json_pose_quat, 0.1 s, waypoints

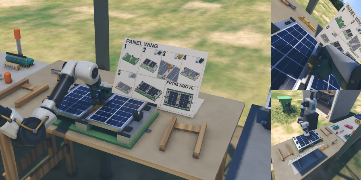R 550 -401 73, -1 -2 -100, 100 6 -2, 10, tips 18 29 106, 17 65 108, 6 43 73, -9 39 64, -21 39 59. Base. Camera -528 -1087 811, 80 38 -47, 44 -90 2
{"arm": {"position": [0.550, -0.401, 0.073], "rotation": [0.000, 0.687, 0.726, -0.010], "gripper": 0.010, "thumb": [0.018, 0.029, 0.106], "index": [0.017, 0.065, 0.108], "middle": [0.006, 0.043, 0.073], "ring": [-0.009, 0.039, 0.064], "little": [-0.021, 0.039, 0.059]}, "base": [0.000, 0.000, 0.000]}

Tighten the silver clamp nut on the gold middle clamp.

{"arm": {"position": [0.552, -0.402, 0.073], "rotation": [-0.001, 0.389, 0.921, 0.001], "gripper": 0.009, "thumb": [0.018, 0.031, 0.105], "ring": [-0.010, 0.040, 0.065]}, "base": [0.000, 0.000, -0.001]}
